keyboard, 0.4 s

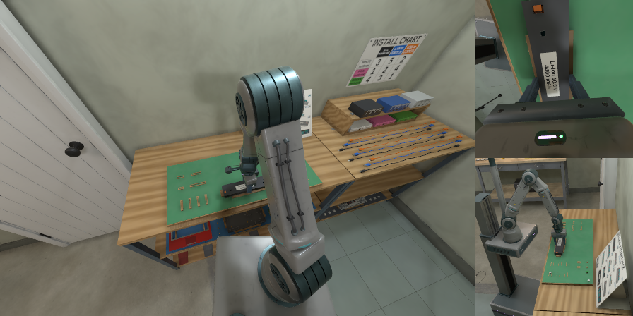R 47 675 417, 0 100 1, -26 -1 96, 59. Base. Camera 720, 0 75 66, 100 0 0

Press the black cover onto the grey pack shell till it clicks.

> r4 x10
